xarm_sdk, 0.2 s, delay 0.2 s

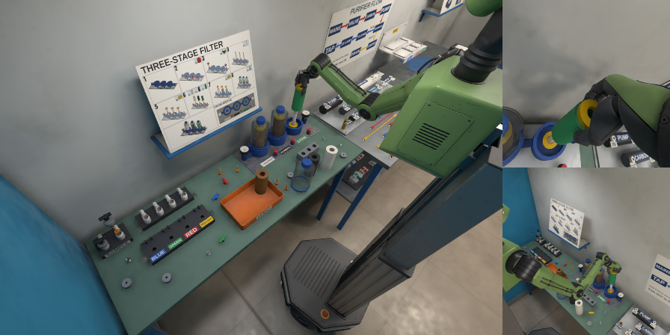R 604 -375 269, 0 0 -100, 78 -63 0, 48, tips 15 16 124, 24 79 125, 6 80 126, -10 43 55. Base. Camera 108 692 1010, 38 -52 -77, -78 -62 3
arm.set_servo_cartesian([603.9, -375.4, 268.5, -179.8, 0.0, 50.9])
arm.set_gripper_position(429)
arm.move_thumb(15.4, 15.9, 124.3)
arm.move_index(24.1, 79.0, 125.4)
arm.move_middle(5.6, 79.7, 125.6)
arm.move_ring(-10.1, 43.0, 55.3)
base.move(0.0, 0.0, 0.0)

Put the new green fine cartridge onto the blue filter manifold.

arm.set_servo_cartesian([603.4, -374.6, 190.4, -179.9, 0.0, 55.1])
arm.set_gripper_position(298)
arm.move_thumb(17.0, 44.8, 117.3)
arm.move_index(22.0, 64.1, 122.5)
arm.move_middle(5.4, 64.9, 122.2)
arm.move_ring(-10.1, 43.1, 55.2)
